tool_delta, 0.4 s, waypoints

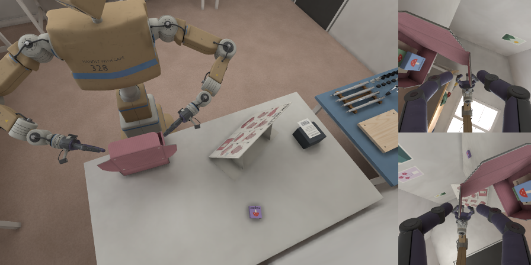R -407 776 336, 97 21 -14, -13 90 41, 36, tips 0 -26 146, 0 26 147. L -130 778 423, -71 21 -67, 12 -90 -42, 36, tips 0 27 146, 0 -26 147. Base. Camera 1023, 2 88 48, 100 -2 0

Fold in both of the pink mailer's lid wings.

R539503491476520539499t500501500i500500500 L539499489523519462499t500500500i500500500 B500500500
